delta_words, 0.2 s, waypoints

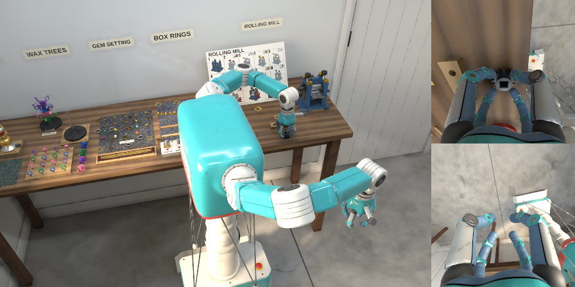R 397 1031 758, 0 100 1, -73 -1 68, 35, tips 0 -25 123, 24 0 123, 0 24 123, -24 0 123. L 277 1227 1422, 1 100 0, 77 -1 -63, 37, tips 0 25 123, 26 0 123, 0 -26 123, -26 0 123. Base. Camera 1252, -3 67 74, 100 5 0

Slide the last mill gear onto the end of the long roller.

R right 0 close 1i499500500m500500500r501500500 L right 0 close 8t500496500i495500500m500505500r505500500 B500500500
